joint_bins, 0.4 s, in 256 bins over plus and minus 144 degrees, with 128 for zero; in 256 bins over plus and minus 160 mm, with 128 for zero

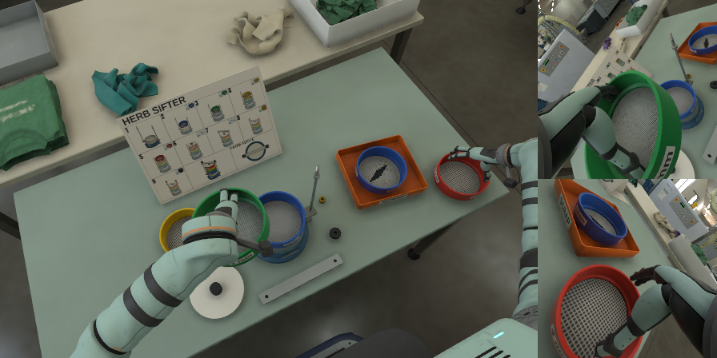R joints 17 45 32 66 89 -95 -27, 445 -587 69, 0 0 -100, 94 35 1, 81, tips 13 -18 99, 18 97 100, 3 97 101. L joints 82 62 -45 119 113 -108 89, 460 125 364, -10 -2 -100, -94 33 9, 81, tips 1 17 97, 20 -110 90, 2 -111 91. Torso joints 256. Base. Camera 194 154 1062, 43 -18 -89, -43 -90 -3

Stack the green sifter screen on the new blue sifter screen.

128 128 128 128 128 128 128 255 128 128 128 128 128 128 128 128 128 137 115 122 114 127 126 130 255 128 128 128 126 128 128 130 129 129 128 128 128 128
